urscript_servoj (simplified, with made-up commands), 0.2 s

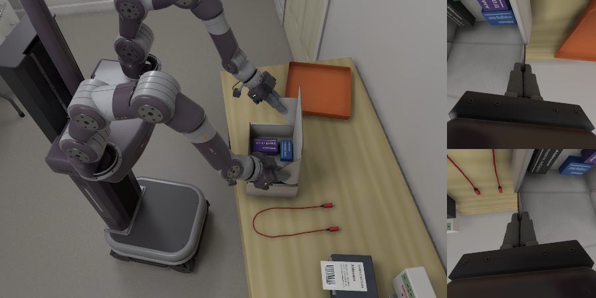R joints -2 28 33 96 -43 -30 21, 580 -93 157, 67 36 -65, -48 88 0, 6. L joints 2 14 46 101 -21 -31 9, 542 166 158, 74 -16 -66, 21 98 0, 6. Torso joints 725. Base. Camera 566 -664 1115, -16 54 -83, 98 21 -5
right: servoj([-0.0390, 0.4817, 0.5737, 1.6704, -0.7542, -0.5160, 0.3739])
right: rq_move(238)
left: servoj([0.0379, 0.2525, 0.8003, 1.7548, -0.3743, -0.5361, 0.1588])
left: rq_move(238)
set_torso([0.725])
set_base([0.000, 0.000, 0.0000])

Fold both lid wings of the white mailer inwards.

right: servoj([-0.1308, 0.4113, 0.6667, 1.6551, -0.3772, -0.4691, 0.1962])
right: rq_move(244)
left: servoj([-0.0779, 0.2191, 0.8457, 1.7402, 0.0331, -0.5251, -0.0124])
left: rq_move(245)
